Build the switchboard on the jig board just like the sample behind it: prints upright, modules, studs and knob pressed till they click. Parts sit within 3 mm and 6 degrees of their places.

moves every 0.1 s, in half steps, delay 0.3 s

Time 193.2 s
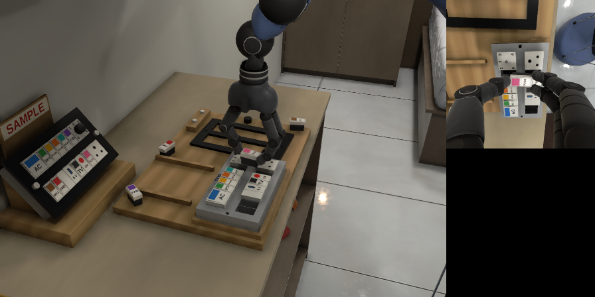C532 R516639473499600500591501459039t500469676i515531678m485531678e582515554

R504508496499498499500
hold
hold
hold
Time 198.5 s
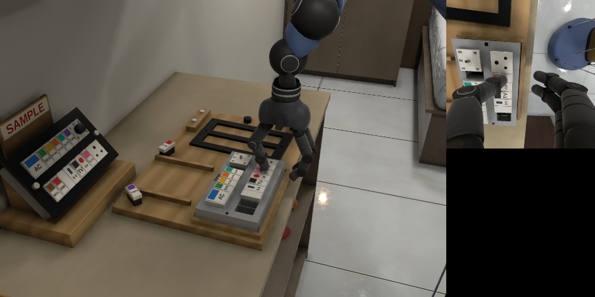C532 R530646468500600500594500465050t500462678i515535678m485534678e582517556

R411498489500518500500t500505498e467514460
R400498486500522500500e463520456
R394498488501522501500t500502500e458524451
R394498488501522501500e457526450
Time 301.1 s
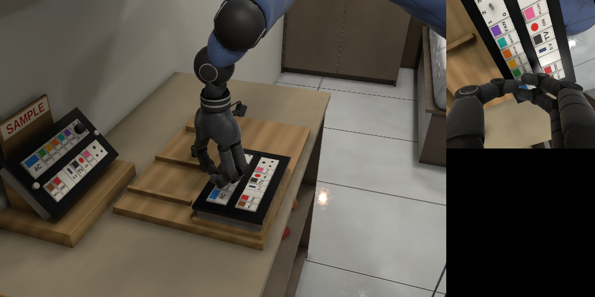C532 R496644448502600500567499426000t500486659i515510661m485504659e562529530

R505506485
R503506497
R503506497
hold
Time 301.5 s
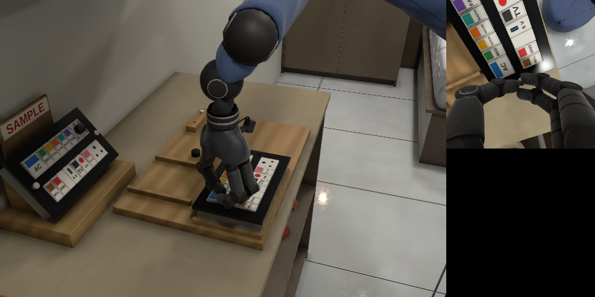C532 R499645436502600500567499426000t500486659i515510661m485504659e560530524

hold
hold
hold
hold
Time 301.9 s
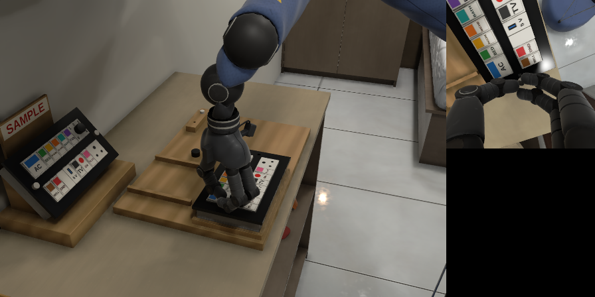C532 R499647436502600499567498426000t500486659i515510661m485504659e559531524

R501498499
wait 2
R501498499501500507500
R503498500503500514500
R504498501504500524500
R504500501504500533500
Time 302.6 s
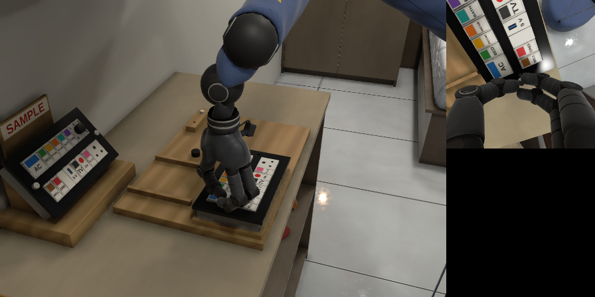C532 R499647436500600499567500426000t500486659i515510661m485504659e559531524

R504500499505500537500
R504498499504500535500i500494497e516478499
R504498499504500527500i500495497
R503498500501500518500
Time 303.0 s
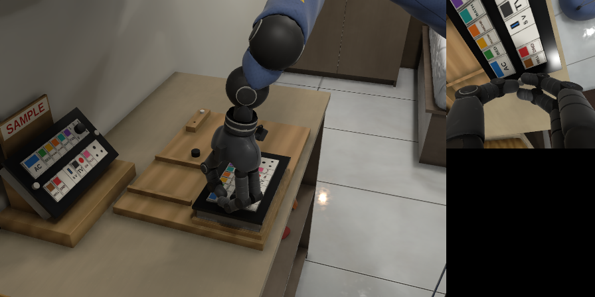C532 R499647437478597503565517426000t500486659i515510661m485504659e562527527

R501500499501500510500
hold
R503498497
hold
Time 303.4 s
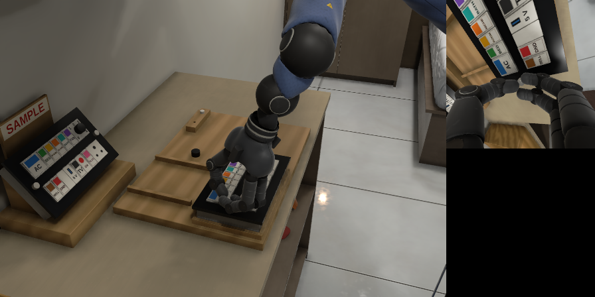C532 R498647437463593504562528426000t500486659i515509661m485504659e564524527

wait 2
R500498497500500503500
R501500496
R503500497500500506500
R503500497500500506500
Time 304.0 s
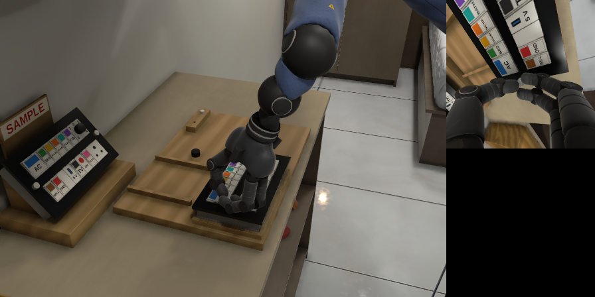C532 R498647437462593504562528427000t500486659i515509661m485504659e565524526

R503504497
R500508497
R500510497
R503508497
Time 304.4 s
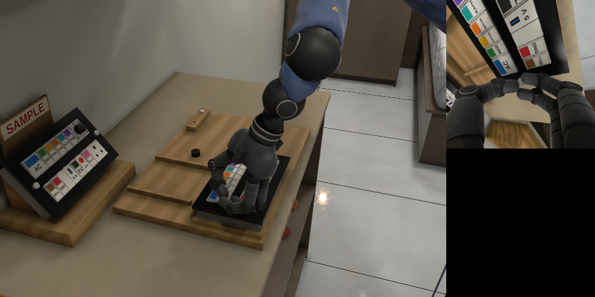C532 R499647437460591504561530426000t500486659i515509661m485504659e565524526

R503504497
R501502499
hold
hold
